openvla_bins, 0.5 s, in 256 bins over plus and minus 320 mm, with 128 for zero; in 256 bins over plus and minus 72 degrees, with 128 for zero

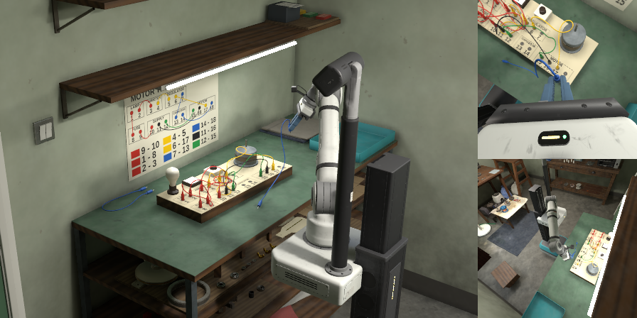R 226 -139 3021, -54 75 38, 1 -44 90, 12. Base. Camera 1337, 1 -92 -40

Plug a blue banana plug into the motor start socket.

115 161 156 124 121 137 1 128 128 128
